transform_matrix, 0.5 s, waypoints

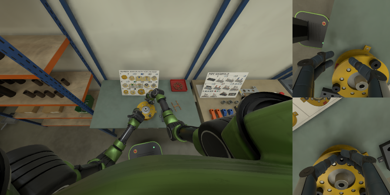R 556 -138 905, 0 0 -100, -57 -82 0, 13, tips 0 -18 144, 12 7 144, -12 18 146. L 406 8 918, 0 0 -100, 100 8 0, 34, tips 0 26 145, 12 -25 147, -12 -26 146. Base. Head -11 60. Camera 103 -14 1827, 49 -9 -87, -19 -98 0
right matrix: 0.823 -0.568 0.001 0.556 -0.568 -0.823 0.004 -0.138 -0.001 -0.004 -1.000 0.905; gripper: 0.013; thumb: 0.000 -0.018 0.144; index: 0.012 0.007 0.144; middle: -0.012 0.018 0.146
left matrix: -0.075 0.997 0.001 0.406 0.997 0.075 0.004 0.008 0.004 0.001 -1.000 0.918; gripper: 0.034; thumb: 0.000 0.026 0.145; index: 0.012 -0.025 0.147; middle: -0.012 -0.026 0.146
base: 0.000 0.000 0.000
head: -0.186 1.050

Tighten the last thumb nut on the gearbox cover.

right matrix: 0.811 -0.585 0.003 0.547 -0.585 -0.811 0.003 -0.144 0.001 -0.004 -1.000 0.934; gripper: 0.015; thumb: 0.000 -0.020 0.144; index: 0.012 0.009 0.144; middle: -0.012 0.019 0.147
left matrix: -0.253 0.967 -0.002 0.424 0.967 0.253 0.003 0.075 0.004 -0.001 -1.000 0.936; gripper: 0.070; thumb: 0.000 0.044 0.145; index: 0.012 -0.043 0.146; middle: -0.012 -0.043 0.146
